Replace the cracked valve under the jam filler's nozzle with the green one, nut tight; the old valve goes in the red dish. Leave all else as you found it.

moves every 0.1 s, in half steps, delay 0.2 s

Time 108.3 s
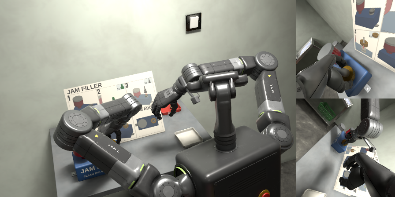C532 R504691523494596528402500478032t515523624i521571626m504571625r487571622l472573609e604650540 L445712506500600500600500492044t516483624i524424625m506424625r490460561l479460555e434643440

L500498498502612500500t500487498i499507499m500506499l500500498
L502498496502608500500t499489498i499506499m500505499r500499498l500499498
L502498498502600500500r500499498e477552427
L500498498500592500500t499487498i499509499m501507498l500499499
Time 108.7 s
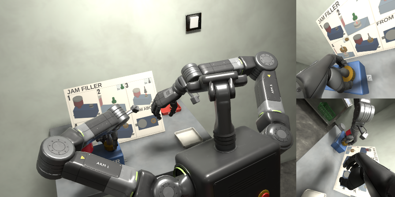C532 R504691523494596528402500478032t515523624i521571626m504571625r487571622l472573609e604650540 L445713506500600500554500416045t516483624i524423625m506423625r490459558l479459552e423654415

L500496498500588498500t500483497i499511499m501510498r499499499
L502496498500584498500t500482497r499499499
L502498498500584498500i499511498r500498499e486552503
L502498498500588498500t500483497e484562522
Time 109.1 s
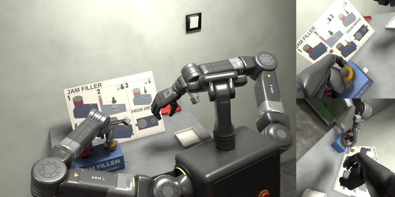C532 R504692523494596528402501478032t515523624i521571626m504571625r487571622l472573609e604650540 L445713506499600500493500400045t515483624i524423626m506423625r490458556l478458551e420662407

L500498498500592498500t501484498i499510499m500509498
L502498498500598500500t501486498i499509499
L502498498498608500500
L502498498498614498500t500487498m500509498
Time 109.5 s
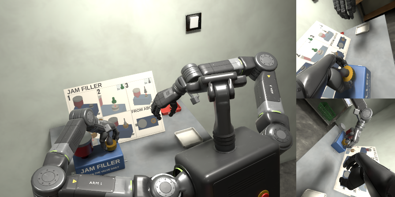C532 R504691523494596529402501478032t515523624i521571626m504571625r487571622l472573609e604651540 L445713506499600500434500425045t516482624i524422626m506423625r490457556l478458551e418671413

L502498496498618498500t500488498m500508498
L502498496500614500500i499509499e522502603
L502498498500598500500t501489498i499508499
L502498496500576500500
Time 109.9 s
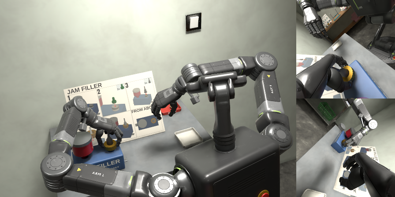C532 R504692523494596529402501478032t515523624i521571626m504571625r487571622l472573609e604651540 L445713506500600500401500488045t514483624i524423626m506423625r490457556l478458551e419673428

L502498496500542502500
L500498498498516502500t502487498m500507498
hold
Lt503486498
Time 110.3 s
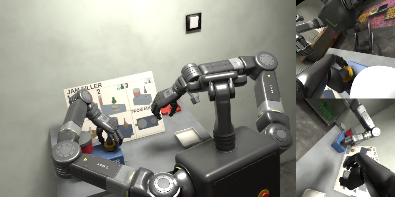C532 R504692523494596528402501478032t515523624i521571626m504571625r487571622l472573609e604650540 L445713506501600500405500533045t514484624i524424626m506423625r490457556l478458551e424673442

Lt503485498
L500496496500494500500t501493499i499504499m500504499
L500496496500490500500t499500500i500501500m500500501
L500498496500474500500t500501500i500499500m500499500e493496475
L500498498500450500500t501501500i500498500m500499500
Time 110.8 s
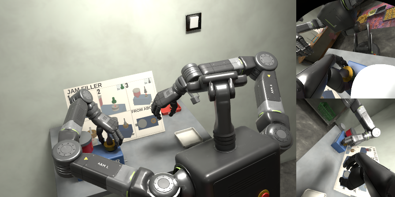C532 R504691523494596528402500478032t515523624i521571626m504571625r487571622l472573609e604650540 L445713506501600500405501532045t514484624i524424626m506423625r490457556l478458551e424673442

L502496498500422502500t501502500i500498500m500498499
L502498500500400502500t501503500i500497500m500498500e477502409
L500496500502386500500t501504500i500495500m500496500r500502504l501502502
L500496498502384498500i500496500r500501503l500501502e488492400
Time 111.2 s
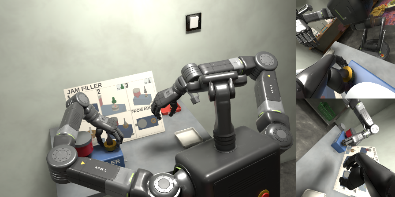C532 R504692523494596528402500478032t515523624i521571626m504571625r487571622l472573609e604650540 L445713506500600499400500490051t514486624i524421626m506420625r490457556l478458551e420673429

L502494498502388498500i500498500r500502507l500502505
L506496499502396500500r500501504e501482432
L506498501502404500500r500500504
L504496500502408500500r500500502l500500502e507476469
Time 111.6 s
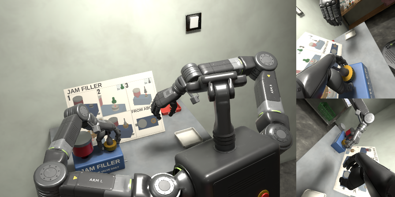C532 R504691523494596529402501478032t515523624i521571626m504571625r487571622l472573609e604650540 L445713506500600499437499422058t515489624i524417626m506417625r490459561l478460555e418671411

L502498500500410500500r500500502
L502496500500410500500r500500502l501500502
L504494500502408500500r500500502
L504496498502406500500m501500500r500501501e512454541
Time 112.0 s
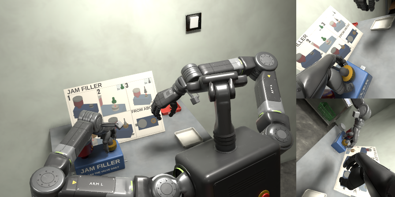C532 R504692523494596528402501478032t515523624i521571626m504571625r487571622l472573609e604651540 L445713506500600499490499400058t515490624i524417626m506417625r490459564l478461558e419668407

L504498500500398500500l500500501
L504498500498390500500
L504500500498384500500e531448606
L502498500498382500500
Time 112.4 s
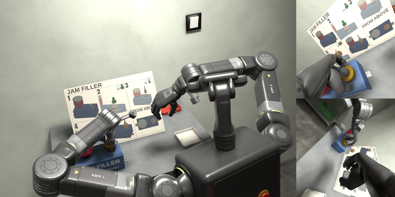C532 R504691523494596529402501478032t515523624i521571626m504571625r487571622l472573609e604650540 L445713506501600500563500422058t515490624i524417626m507417625r490460566l479461559e422657419

L502496500498384502500e545462607
L504498498498382500500e552466602
L504498498498382500500e557464590
L504498498496384500500e558466576
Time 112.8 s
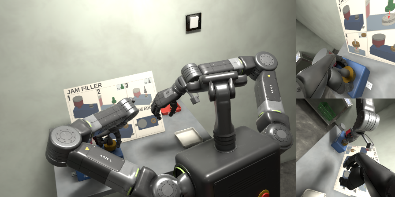C532 R504692523494596529402501478032t515523624i521571626m504571625r487571622l472573609e604650540 L445713506501600501599499484058t515490624i524417626m507417625r490460566l479461560e428651435

L504498498498400500500e546480559
L502498498498422500500e538484542
L500498498498456500500
L500496498500482500500
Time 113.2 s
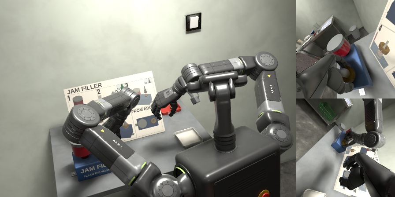C532 R504692523494596528402501478032t515523624i521571626m504571625r487571622l472573609e604650540 L445713506500600500580500560058t515490624i524417626m507417625r490460566l479461560e439644451

hold
hold
hold
L502500498500506500500t500494500i500505500m500505500
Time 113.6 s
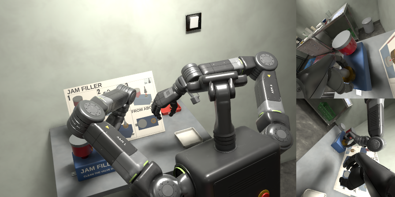C532 R504691523494596529402500478032t515523624i521571626m504571625r487571622l472573609e604650540 L445712506500600500566500575058t515490624i524417626m507417625r490460566l479461560e442643453

L502500498500510500500t500489500i500510500m500511500e504494500
L502498498500514500500t500488500i500512500m500512500
L502496498500520500500t500498500i500500499m500500499
L502498498500534500500t501485498i499504499m499504498r500500498l500500498
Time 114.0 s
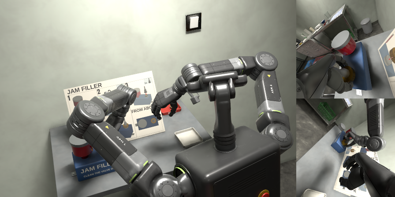C532 R504691523494596528402500478032t515523624i521571626m504571625r487571622l472573609e604650540 L445713506500600500569500573049t515485624i524422626m507422625r490460566l479461560e442643453

L500498498500552500500t501472494i498511498m499511496r500500497
L500498498500578500500t501467490i498515497m499515495l501500497
L500498496502598500500t501468491r500500497e470494439
L500496496502608500500t501466490i499518496m500518495r500500497l501499498
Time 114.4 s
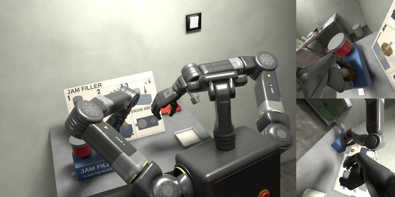C532 R504692523494596528402500478032t515523624i521571626m504571625r487571622l472573609e604650540 L445713506500600500584500554045t516483625i524423625m506423625r490460564l479461558e440641450

L498496498500610500500l500500498e457512413
L500496498500610500500r500500497l500500498
L502496498502610500500
L500496498502610500500t501465489r500499497l500499498e448570400
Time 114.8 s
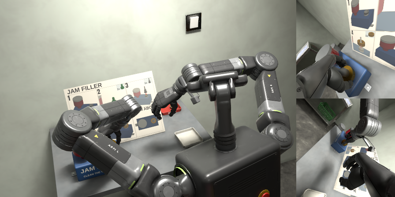C532 R504692523494596528402500478032t515523624i521571626m504571625r487571622l472573609e604650540 L445713506501600500599499484044t516483624i524424625m505424625r491460561l479460555e433642436

L500496498502610500500
L500496498502604500500
L500496498502596500500r499499499l500499498
L500496498502592500500e490538461
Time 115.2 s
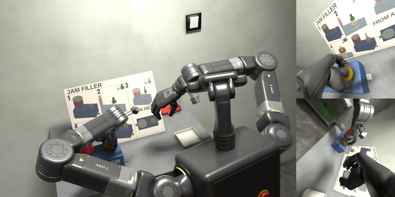C532 R504691523494596529402500478032t515523624i521571626m504571625r487571622l472573609e604650540 L445713506500600499550499414044t515482624i525424625m506424625r491459557l479459553e422657412

L500496498502588498500
L500496498502582498500i497518496r500499499e490538497
L500496498500574498500
L502496498500564498500
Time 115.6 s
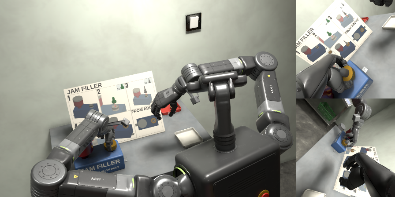C532 R504691523494596528402501478032t515523624i521571626m504571625r487571622l472573609e604650540 L445713506500600500488500401044t515482624i525424625m506423625r490458557l478459551e420665407

L502496498500554500500
L502496498500544500500
L502496498500538500500
L502496498500538498500
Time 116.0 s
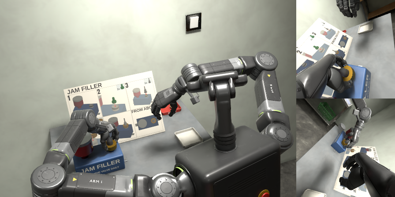C532 R504692523494596528402501478032t515523624i521571626m504571625r487571622l472573609e604650540 L445713506500600500447500415044t515482624i524423625m505423625r490458556l478459551e419668411

L502496498500540498500t500467490m501518494r500499500
L502496498500540500500
L502496498500540500500e502494534
L502496496500538500500t496466489i499519496
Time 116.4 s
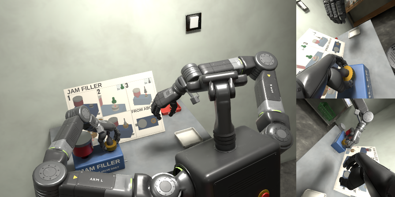C532 R504692523494596529402501478032t515523624i521571626m504571625r487571622l472573609e604650540 L445713506501600500429501430044t517482624i523423625m505423625r490458556l478459551e418669414

L504496496500530500500
L502496496500522500500t493466489m501517495
L502496496500518500500
L502498498500498500500t492466489
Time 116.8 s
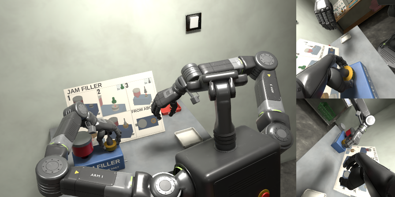C532 R504692523494596529402501478032t515523624i521571626m504571625r487571622l472573609e604650540 L445713506501600500413501450044t520482624i523423625m505424625r490457556l478459551e419669420

hold
Lt491466489
hold
hold
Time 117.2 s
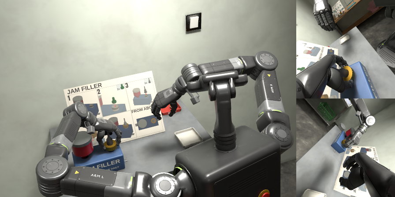C532 R504691523494596529402501478032t515523624i521571626m504571625r487571622l472573609e604650540 L445713506501600501413501450043t518482624i524424625m506423625r490457556l478459551e419669420

L500496502t494471492i498515497m500516495
L500494502t496488498i499506499m500507499
L500490502t500501500i500499500m500500501
L500480502t500501500m500499500
L500456502502498502500t499501500i500499500m500498500
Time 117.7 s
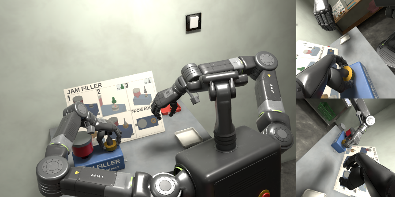C532 R504692523494596528402501478032t515523624i521571626m504571625r487571622l472573609e604650540 L445713506501600500413501450045t518483625i524423625m505423626r490457556l478459551e419669420

L502432500502490504500t500501500i500499500m500498499
L504410498503472506500t499505500i500496500m500496500r500501501l500501501e508460483
L506398497505454511500t498509500i500491500m501491500r500500503l501502503e511448469
L499394488507442515500t498510500i500491500m501491500r500501504l500502505
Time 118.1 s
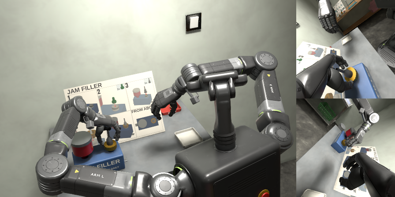C532 R504692523494596529402501478032t515523624i521571626m504571625r487571622l472573609e604650540 L445703506499600501416500446049t518485625i524421625m506420626r490457556l478459551e420665419

L491406475507440515500i499495500m501495500r500503504
L473432449507440513500t499503500r500503504l500500502
L459466425507442513500r500502504l501500502
L449482412507442513500r500500502
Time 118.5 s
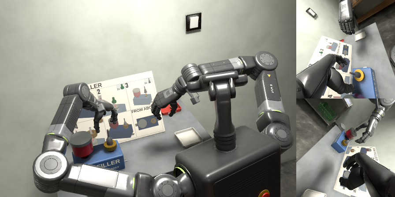C532 R504691523494596529402501478032t515523624i521571626m504571625r487571622l472573609e604650540 L443685504490599504440497420068t516494625i524412625m506411626r490459560l478461555e421658412

L450486414507444513500r500500502l500500502
L456488423505448513500l500500502
L463490434503454512500r500500502
L471490447503464510500r500499501
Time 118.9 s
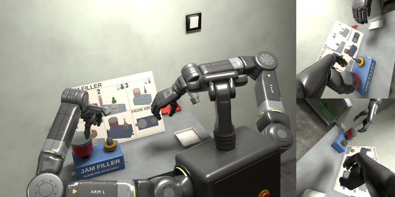C532 R504691523494596529402501478032t515523624i521571626m504571625r487571622l472573609e604650540 L432680486479598502483498402069t516495625i523412625m507412626r490461564l478461558e422664391

L476492455501470508500l500500501
L483494468500482504500
L490496479
L497496490
